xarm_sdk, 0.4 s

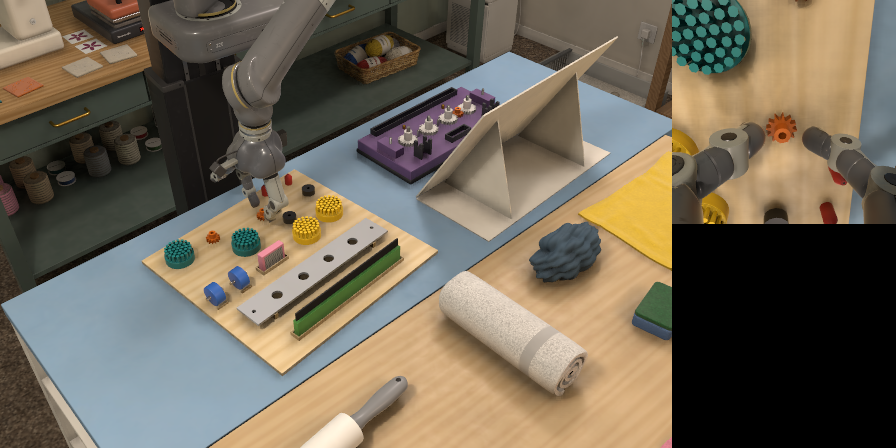R 493 -135 901, -7 -1 -100, -99 -9 7, 30, tips 0 -28 176, 30 122 159, 0 25 178, -30 124 157. Base. Camera 1562 -632 1808, -65 41 -64, 56 83 -4
arm.set_servo_cartesian([493.5, -135.3, 900.7, 175.8, 0.0, -84.7])
arm.set_gripper_position(165)
arm.move_thumb(0.0, -27.6, 175.8)
arm.move_index(30.3, 122.4, 159.1)
arm.move_middle(0.0, 25.3, 178.3)
arm.move_ring(-30.3, 124.3, 157.1)
base.move(0.0, 0.0, 0.0)

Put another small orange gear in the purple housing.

arm.set_servo_cartesian([493.6, -135.2, 895.6, 176.0, -0.1, -84.7])
arm.set_gripper_position(166)
arm.move_thumb(0.0, -27.3, 175.8)
arm.move_index(30.3, 125.5, 156.1)
arm.move_middle(0.0, 25.4, 178.2)
base.move(0.1, 0.0, 0.0)
